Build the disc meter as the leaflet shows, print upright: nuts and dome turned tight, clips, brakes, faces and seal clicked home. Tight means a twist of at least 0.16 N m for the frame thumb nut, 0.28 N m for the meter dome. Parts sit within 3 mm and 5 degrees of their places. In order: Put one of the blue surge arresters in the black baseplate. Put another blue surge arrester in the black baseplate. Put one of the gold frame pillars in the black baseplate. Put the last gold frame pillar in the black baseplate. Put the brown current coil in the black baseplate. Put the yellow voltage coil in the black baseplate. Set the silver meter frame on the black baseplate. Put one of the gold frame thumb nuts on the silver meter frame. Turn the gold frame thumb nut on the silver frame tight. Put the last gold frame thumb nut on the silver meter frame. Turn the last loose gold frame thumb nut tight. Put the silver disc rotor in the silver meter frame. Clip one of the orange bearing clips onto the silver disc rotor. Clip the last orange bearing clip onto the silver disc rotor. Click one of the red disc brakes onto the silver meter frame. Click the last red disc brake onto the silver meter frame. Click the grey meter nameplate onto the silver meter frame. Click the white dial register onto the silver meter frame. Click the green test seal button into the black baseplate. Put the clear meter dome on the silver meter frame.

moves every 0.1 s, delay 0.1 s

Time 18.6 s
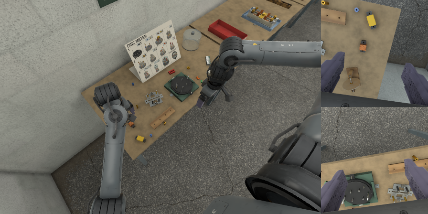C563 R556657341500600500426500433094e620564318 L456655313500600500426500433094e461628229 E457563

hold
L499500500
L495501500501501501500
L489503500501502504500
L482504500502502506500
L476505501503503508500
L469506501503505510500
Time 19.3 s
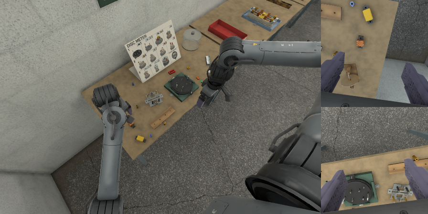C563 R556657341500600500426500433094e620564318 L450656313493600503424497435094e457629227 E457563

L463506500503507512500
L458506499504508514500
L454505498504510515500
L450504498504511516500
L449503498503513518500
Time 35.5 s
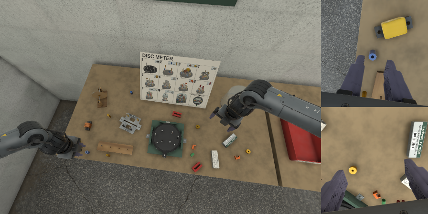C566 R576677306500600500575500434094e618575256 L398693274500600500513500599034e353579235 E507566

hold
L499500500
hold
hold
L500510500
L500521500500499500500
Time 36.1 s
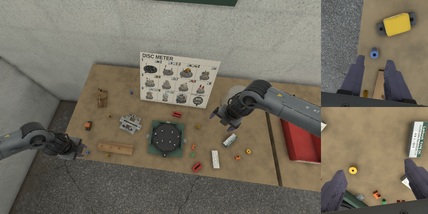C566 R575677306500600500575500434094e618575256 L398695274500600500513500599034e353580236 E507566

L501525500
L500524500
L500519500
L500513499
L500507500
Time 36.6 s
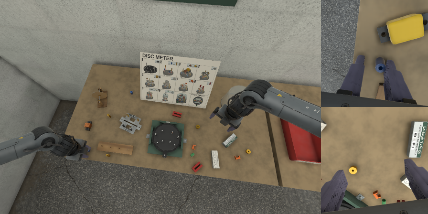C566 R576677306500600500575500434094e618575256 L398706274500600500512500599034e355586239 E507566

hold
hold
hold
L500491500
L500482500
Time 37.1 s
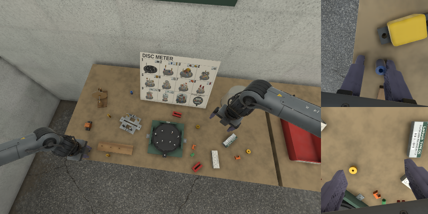C566 R576677306500600500575500434094e618575256 L398707274500600500512500599034e355587239 E507566

L499476503
L499474505
L499479505
L500486505
L500493503
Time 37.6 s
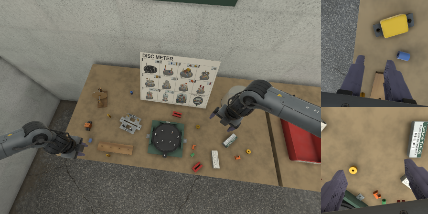C566 R575677306500600500575500434094e618575256 L398694276500600500512500599034e353580236 E507566

hold
L500500500
hold
L501500502500501500500
L507500511500503500500
L514499522500506501500e508512519
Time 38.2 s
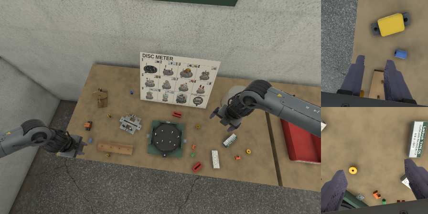C566 R575677306500600500575500434094e618575256 L398693277500600500514500599034e353580237 E507566

L522498535501510503500e514518530
L527496545501513504500e522523539
L531496550501516505500
L532496552502518506500
L532497552503519506500
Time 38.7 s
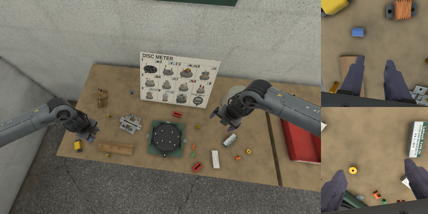C566 R575677306500600500575500434094e618575256 L414692302492600503540500592034e367593259 E507566

L532498552503520505500
L532499553504521505500
L532500553504521505500
L533502552505521505500e541502532
L533502552505520505500
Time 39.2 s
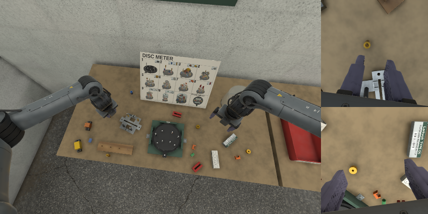C566 R576677306500600500575500434094e618575256 L432691332486598514573500569034e389598278 E507566

L532503553505519504500
L532504552505518503500
L530504548505515502500
L527503543504512501500
L520502532503508501500
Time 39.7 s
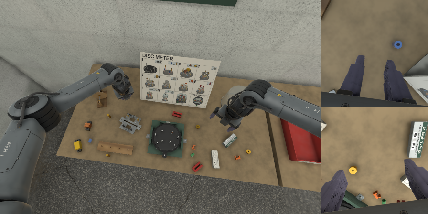C566 R576677306500600500575500434094e618575256 L449693359487596526590501543034e413597290 E507566

L513501521502505500500
L506501510
L501501503501501500500
hold
hold
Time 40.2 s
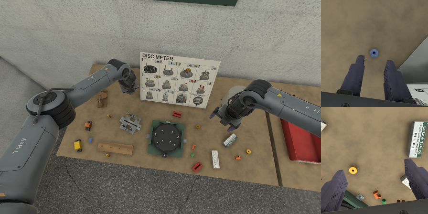C566 R575677306500600500575500434094e618575256 L453693365488595528592500538034e419597291 E507566

hold
hold
L498510504
L497519507500499500500
L497523507
L497523507
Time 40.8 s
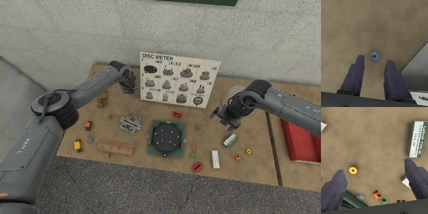C566 R575677306500600500575500434094e618575256 L452698366488595528592500539034e423599291 E507566

L497519506
L499513504
L500506502
hold
L499500500
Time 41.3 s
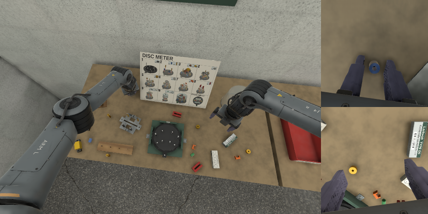C566 R576677306500600500575500434094e618575256 L451706369488595528592500539034e433604290 E507566

hold
hold
hold
L500500500500500500476
hold
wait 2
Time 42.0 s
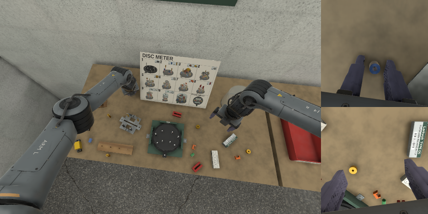C566 R576677306500600500575500434094e618575256 L451706369488595528592500539025e432604290 E507566

hold
hold
L501494500
L501484499500501500500
L507476492500503500500
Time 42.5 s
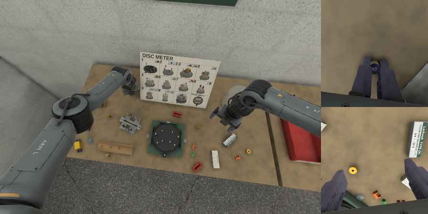C566 R576677306500600500575500434094e618575256 L451704369488595528592500539015e429602291 E507566

L516474478500506500500
L526477466500508500500
L531481459499509500500
L535485456499511500500e486494499
L536488455500512500500
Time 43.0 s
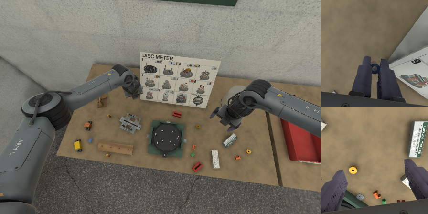C566 R575677306500600500575500434094e618575256 L461693355491595530596500528015e415598290 E507566

L536490454499512500500
L536491454499513500500
L537492454499514500500
L536494454499513500500
L536494454500513500500
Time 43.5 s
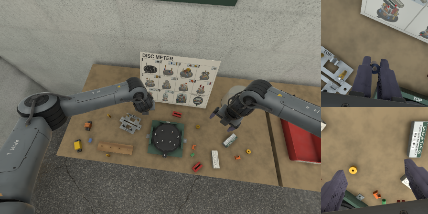C566 R576677306500600500575500434094e618575256 L481687330499595531600500503015e414598290 E507566

L537495454500513500500
L537496454500513500500e526495507
L537497454500512500500e533484511
L536498454499512500500e538485509
L535501454499511500500e541489505
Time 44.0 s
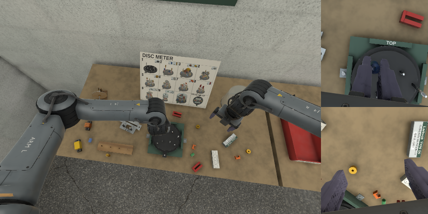C566 R575677306500600500575500434094e618576256 L504684301507595531597500476015e432595293 E507566

L532505457499509500500e538498500
L527509465500507500500
L518513476500505500500
L509515488500503500500
L503513497500502500500
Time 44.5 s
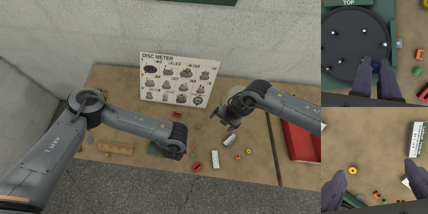C566 R576677306500600500575500434094e618575256 L518688283511595529593500463015e447598291 E507566

L500506500
hold
hold
hold
L500504500
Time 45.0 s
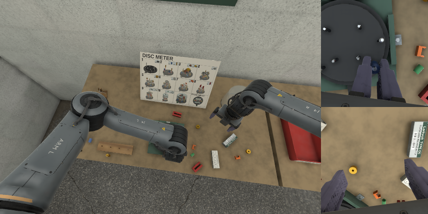C566 R576677306500600500575500434094e618575256 L518691282512595529592500462015e446599291 E507566

L500508501
L500510500
L500509500
L500509500
L500508500
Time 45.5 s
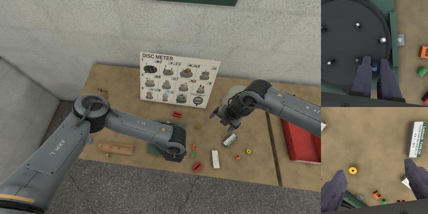C566 R576677306500600500575500434094e618575256 L518696282512595529592500462015e446601290 E507566

L500505500
hold
hold
L500501500499500500510
L500501500499500500507
hold
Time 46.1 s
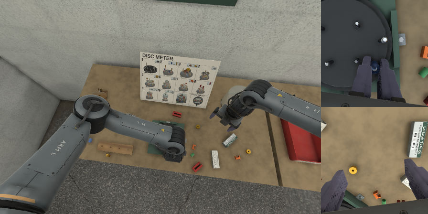C566 R576677306500600500575500434094e618575256 L518697282512595528592500462015e446602290 E507566

hold
hold
hold
L500493500
L500483500
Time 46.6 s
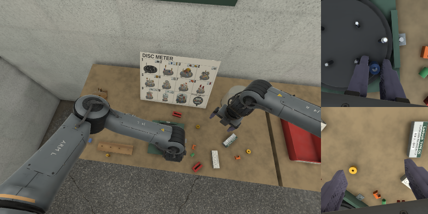C566 R576677306500600500575500434094e618575256 L518697282512595528592500462022e446601290 E507566

L494479501499499500512
L482482503498499501500
L466488505495499502500
L451493507492498503500
L441497509490498504500
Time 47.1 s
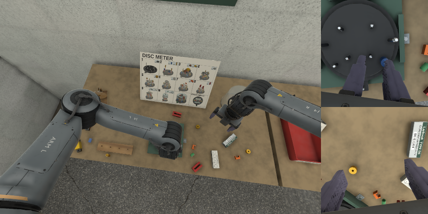C566 R576677306500600500575500434094e618575256 L507688284510597523593499463034e432596293 E507566

L438500509489498505500
L438502508488497505500e447488494
L438503507487497504500e450488490
L438504507487497504500e454487488
L438505508486497505500e461489487
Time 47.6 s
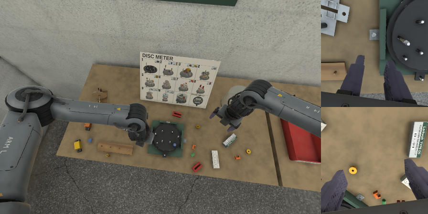C566 R576677306500600500575500434094e618575256 L472688288501600501595500468034e402589289 E507566

L439505508486497505500
L438505507486497504500
L438506507486497504500
L439507507486497504500e485490493
L440506508487498504500e493489498
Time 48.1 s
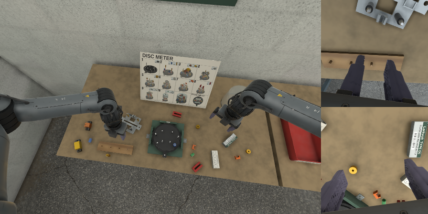C566 R575677306500600500575500434094e618575256 L441691292494597476596499473034e389586283 E507566

L439506509488498504500e497494500
L442506508489498503500
L446505507491498503500
L456504506493498502500
L469503505496499501500
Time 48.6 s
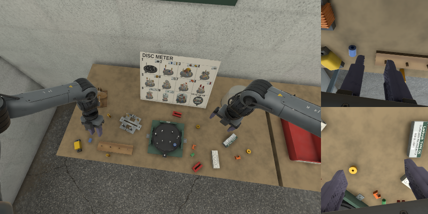C566 R575677306500600500575500434094e618575256 L406694297490588454598500478034e387584282 E507566

L482501503498500501500
hold
hold
hold
hold
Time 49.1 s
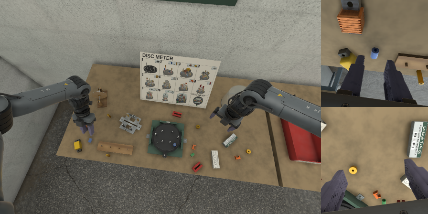C566 R576677306500600500575500434094e618575256 L399695298490587451598500479034e387584282 E507566

L499509495
L498518489
L498523486
L498522487
L498517491
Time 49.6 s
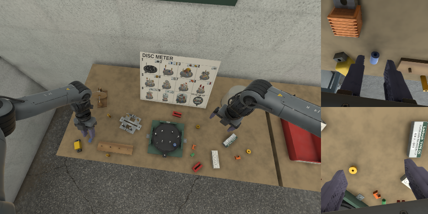C566 R576677306500600500575500434094e618575256 L399703293490587451598500479034e387589281 E507566

L498511494
L499506497
hold
hold
L500501500500499500476
hold
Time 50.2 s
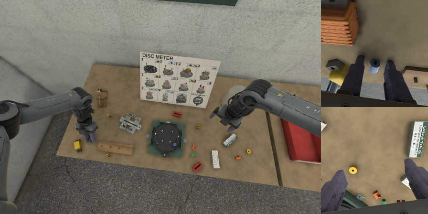C566 R576677306500600500575500434094e618575256 L398707291490586451598500479034e388591280 E507566

hold
hold
hold
hold
hold
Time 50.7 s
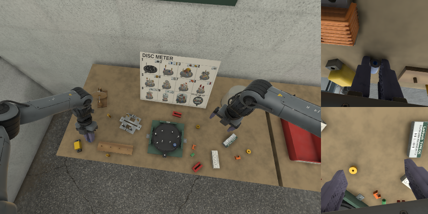C566 R576677306500600500575500434094e618575256 L398707291490586451598500480014e388591280 E507566

hold
L501496500501501500500
L504487500502501500500
L515482499506502499500
L532483498513504497500
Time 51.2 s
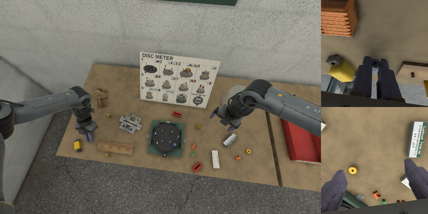C566 R575677306500600500575500434094e618575256 L401702291489589455597501478014e383587278 E507566

L547486497519506495500e477483485
L557488496524507493500e480488485
L563488497528508490500e483494485
L564488497530509488500e487499487
L564488498531509487500
